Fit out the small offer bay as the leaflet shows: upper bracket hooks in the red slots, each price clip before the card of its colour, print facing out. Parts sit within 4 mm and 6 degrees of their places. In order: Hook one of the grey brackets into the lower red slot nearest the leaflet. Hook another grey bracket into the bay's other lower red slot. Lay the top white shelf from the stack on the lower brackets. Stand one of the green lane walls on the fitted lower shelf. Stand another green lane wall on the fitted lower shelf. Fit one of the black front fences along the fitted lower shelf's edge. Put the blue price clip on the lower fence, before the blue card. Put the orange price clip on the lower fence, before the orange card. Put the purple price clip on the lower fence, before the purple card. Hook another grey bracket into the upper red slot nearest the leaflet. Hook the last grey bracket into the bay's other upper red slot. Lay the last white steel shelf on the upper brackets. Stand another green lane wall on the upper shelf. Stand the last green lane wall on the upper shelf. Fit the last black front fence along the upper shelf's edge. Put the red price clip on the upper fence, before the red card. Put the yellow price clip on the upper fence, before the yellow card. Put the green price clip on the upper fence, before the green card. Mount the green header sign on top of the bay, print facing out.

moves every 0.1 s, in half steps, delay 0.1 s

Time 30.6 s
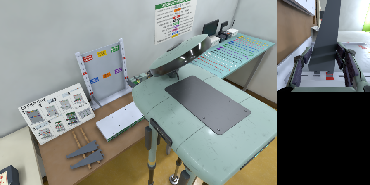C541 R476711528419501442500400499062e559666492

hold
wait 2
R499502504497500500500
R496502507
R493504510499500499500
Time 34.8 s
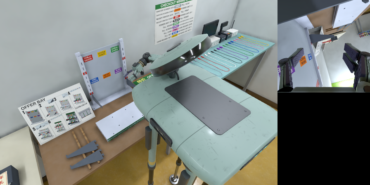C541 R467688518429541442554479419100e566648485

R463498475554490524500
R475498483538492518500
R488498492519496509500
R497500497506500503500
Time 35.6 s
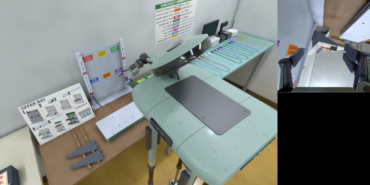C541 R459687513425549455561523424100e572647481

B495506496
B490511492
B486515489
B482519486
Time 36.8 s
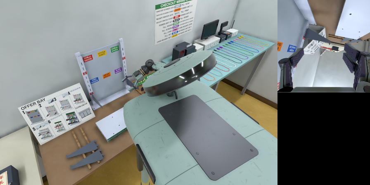C541 R467687491420549465551523417100e575647444

B459546468
B459547467
B457549466
B458548467
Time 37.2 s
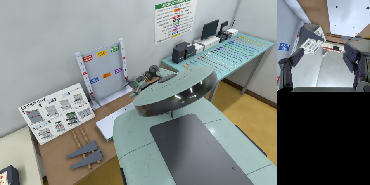C541 R472688474417549472543523412100e575647418

B458548467
B458547467
B459547467
B460545469
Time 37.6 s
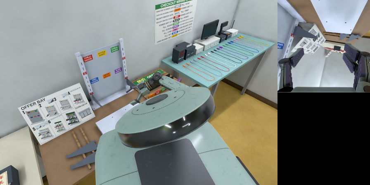C541 R474687456415549480534523409100e572647391

B462543470
B464540472
B467537473
B470534476
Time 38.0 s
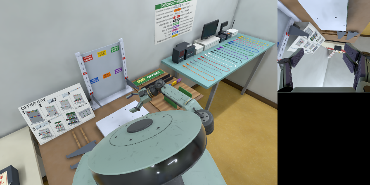C541 R475687440414549488526523406100e567647366

B473531478
B476527481
B479523484
B482519487
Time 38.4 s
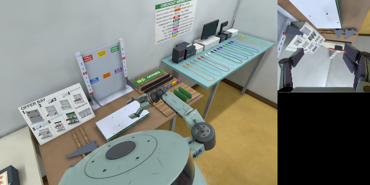C541 R475687428413549493520523405100e562647349

B486515490
B490511492
B495506495
hold
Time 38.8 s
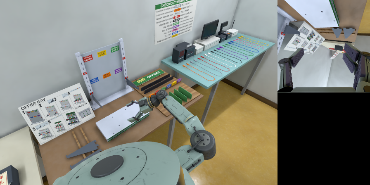C541 R475687422413549496517523404100e559647340

hold
hold
hold
R491508513512492492500
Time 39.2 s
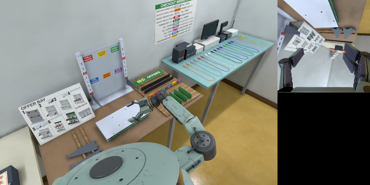C541 R475687422413549496517523404100e559647339

R482516526527482484500
R471524538541472475500
R466528547551468470500
R462532552555464469500
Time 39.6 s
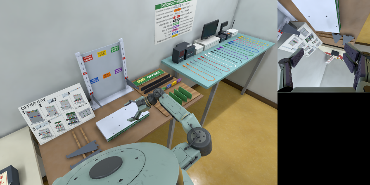C541 R472690426418558496530536412100e555647345

R465532551555464469500
R465530551553462467500
R465528551552460469500
R465530551552458469500
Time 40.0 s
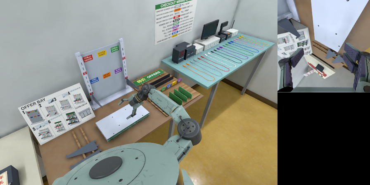C541 R464696436433575501560555441100e547644356

R466530550551458470500
R466528550552456469500
R466526550551454470500
R467526549548454471500
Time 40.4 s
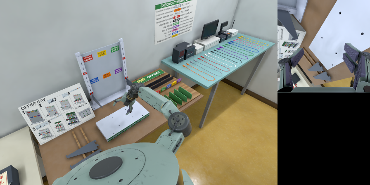C541 R457702447448585512583553484100e538643364

R467528549546454469500
R467528549546450469500
R467526549546450469500
R467526549546450469500
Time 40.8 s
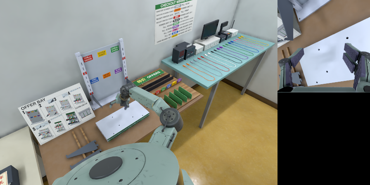C541 R450708457460588525590532529100e530644371

R468524544542454471500
R475520537536462475500
R482516526526472483500
R491508513514484491500
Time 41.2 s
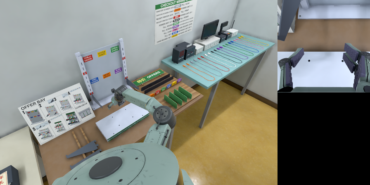C541 R444713466468586539578501562100e523645375

R497502506505494497500
R501500501
hold
hold
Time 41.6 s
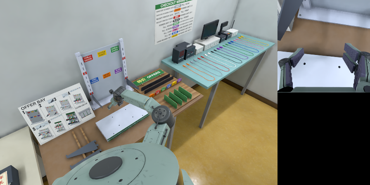C541 R443714468468585542573494568100e522646376

hold
hold
R501500499
hold
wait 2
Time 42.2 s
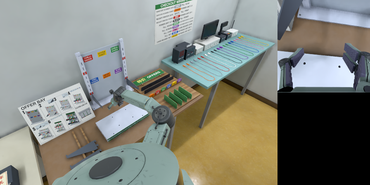C541 R443714468468585542573494568100e522645376

R494530513
R487560523
R486576522
R489572515
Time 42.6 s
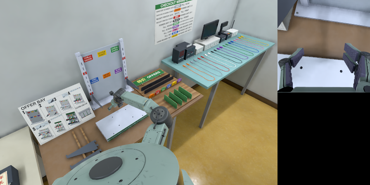C541 R441721470468585541573495568100e520649378

R495568506503500500500
R501562499
R516542479
R532522461500504500500
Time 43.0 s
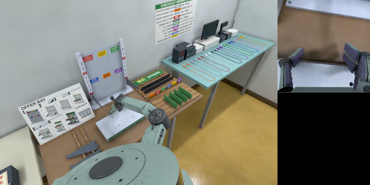C541 R440734472468584543573494568101e518656381

R541516451e541474472
R539506454497504500500e535470473
R524484473
R507458495
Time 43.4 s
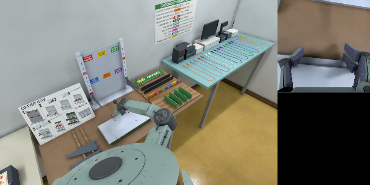C541 R447735463469584544575494566100e525652377

R493452510
R495470509
R501502499
R511522485
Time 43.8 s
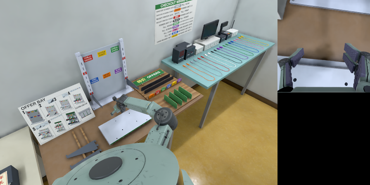C541 R447728464469585543575494566100e525648375

R525522466
R534508453
R540498447
R538502446e550500462
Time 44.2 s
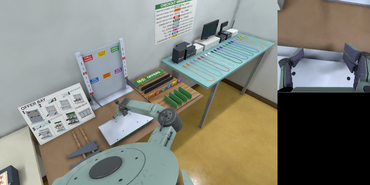C541 R452730457469585543575494566100e530647372

R535504449e549508463
R532498456e542504465
R517466475e530500473
R505434491e522498479
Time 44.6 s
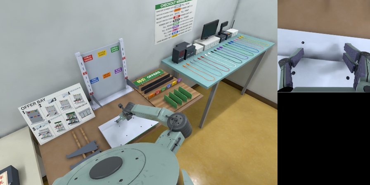C541 R459730448469585543575494566100e539646364

R507422490e523492475
R516432479e530500470
R513458482e522506479
R507484493e511508491
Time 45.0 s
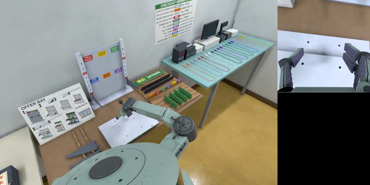C541 R461715444469585543575494566100e544645359

hold
hold
R516506474495490503460
R535514443486482506460
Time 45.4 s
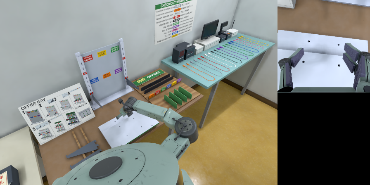C541 R461715444469585543575494566100e546646358

R555518415475474510460
R561514399468468514460
R562506389461466519460
R558494391459468522460
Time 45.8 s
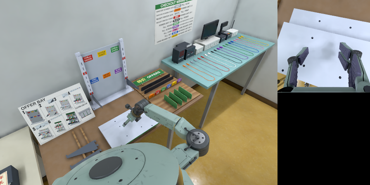C541 R472718426456587520561512579075e557655347

R555480394452470524462
R551468395446470527500
R547454397442472531500
R544446403440476534500
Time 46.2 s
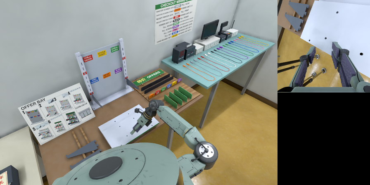C541 R483713404441578482539548579039e563665337

R543448413440484534500
R540456426444492533500
R535472443449502532500
R533488460455514532500
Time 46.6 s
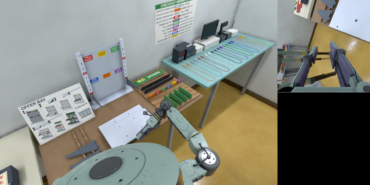C541 R492703388428549451517581556032e566672333

R530508479460528529500
R527524494467540527500
R522542514474552523500e511558421
R520556529480560519500e507560412
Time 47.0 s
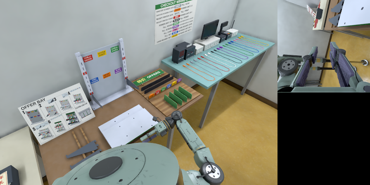C541 R498706384411521460509595531032e569683322

R520564537482566517500e501560406
R522568541482570517500e493566397
R521568543481572515500e486562399
R519570544482572514500e478560399
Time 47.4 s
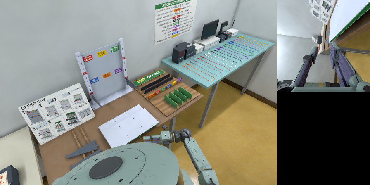C541 R502719392400506504507599514032e569696304

R512564543484566512500e473556414
R501556544486558512500e471552434
R480538541490540508500
R465516533496518502500
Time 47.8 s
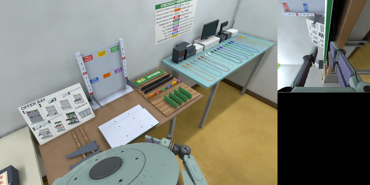C541 R503731401411500545500600501032e564708287

R470504519
hold
hold
hold
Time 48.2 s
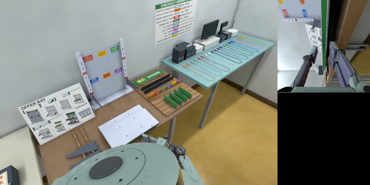C541 R498732404413500549500600500032e563711287

R480500514500502500500
R458500526
R441500533
R440502534
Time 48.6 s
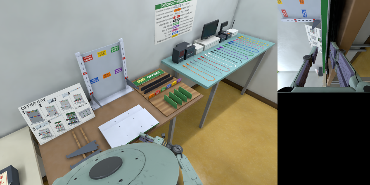C541 R493732408413500549500600500032e562712290

R444502533
R453500525
R474500514
R490500505
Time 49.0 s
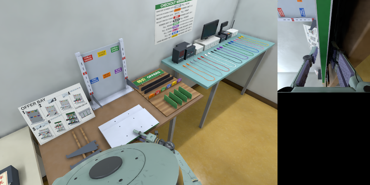C541 R482732414413500549500600500032e562714298

hold
R500500500500500500468
hold
hold
hold
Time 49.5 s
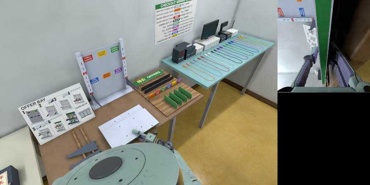C541 R482732414413500550500600500027e562715299

hold
R500500500
hold
hold
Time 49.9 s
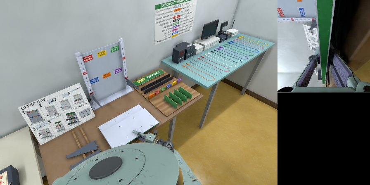C541 R482732414413500550500600500012e562715299

hold
hold
R501478499
R501456501
R499436516
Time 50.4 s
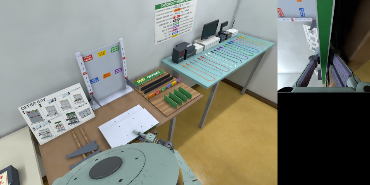C541 R482732414413501550500600499012e562714299

R496430534
R492424560
R490424574504500504500
R489420581
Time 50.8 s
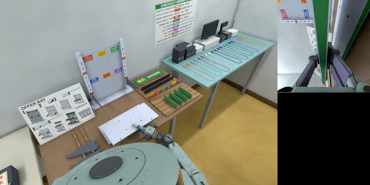C541 R481718421413502549501600498012e565706306

R490422583
R489420584504502501500
R486422584
R478436585504500504500
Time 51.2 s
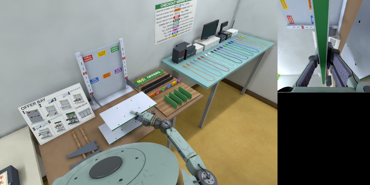C541 R479703438413500549500600499012e565698324

R468454587
R454478590
R443494594
R436506593
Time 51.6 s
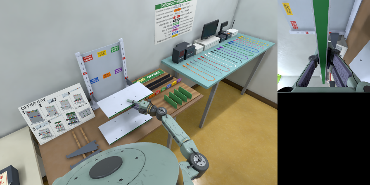C541 R472693455412499548499600500012e559694342

R437508591
R442508582
R449508575
R455510565
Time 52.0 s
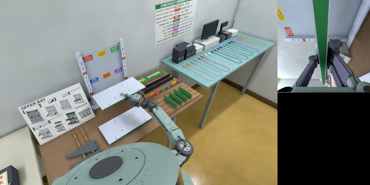C541 R459695474412499548499600500012e546694360

R462512557
R467510549
R473510543
R483506525
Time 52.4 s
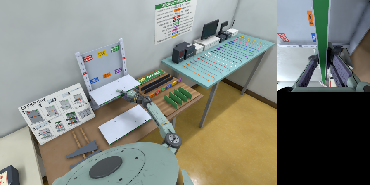C541 R450697486412499548499600500012e534695371

R496502510
R503498500
hold
hold
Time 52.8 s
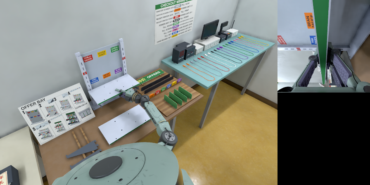C541 R448698489413499549499600500012e530695373

R500502500
R501506501504502504500
R501508501
R500508500
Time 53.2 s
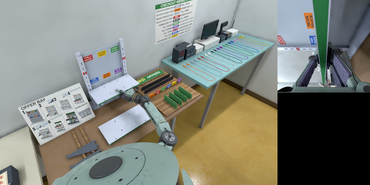C541 R448699489413498549499600501012e530696373

R500508500
R497510500503500503500
R499508501
R499506499
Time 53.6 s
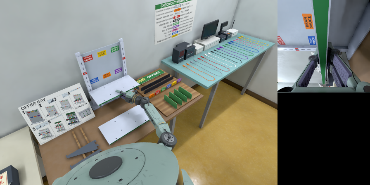C541 R448702489413497549498600502012e529698373

R501506499
R500508500
R499510501
R497508503
